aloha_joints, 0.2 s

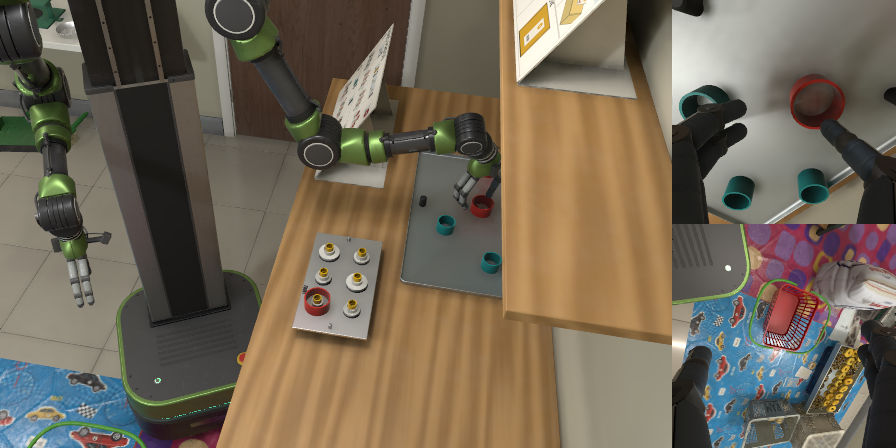R joints 0 -46 126 0 -100 0, 173 -220 784, 34 0 -94, 94 0 34, 126, tips 0 -75 146, 12 74 147, -12 74 147. L joints 68 20 85 -20 -71 -149, 255 759 892, 0 -1 -100, -14 99 -1, 65, tips 0 42 145, 12 -40 146, -12 -40 147. Torso joints 658. Base. Camera 1272 18 2012, -66 23 -72, 31 95 3
[1.184, 0.354, 1.484, -0.351, -1.238, -2.599, 0.51, 0.000, 0.042, 0.145, 0.012, -0.040, 0.146, -0.012, -0.040, 0.147, 0.005, -0.798, 2.198, -0.001, -1.753, -0.006, 1.00, 0.000, -0.075, 0.146, 0.012, 0.074, 0.147, -0.012, 0.074, 0.147, 0.658, 0.000, 0.000, 0.000]

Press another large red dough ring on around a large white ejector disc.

[1.218, 0.424, 1.336, -0.392, -1.170, -2.523, 0.52, 0.000, 0.042, 0.145, 0.012, -0.041, 0.146, -0.012, -0.041, 0.147, 0.008, -0.798, 2.198, -0.002, -1.753, -0.008, 1.00, 0.000, -0.075, 0.146, 0.012, 0.074, 0.147, -0.012, 0.074, 0.147, 0.658, 0.000, 0.000, 0.000]
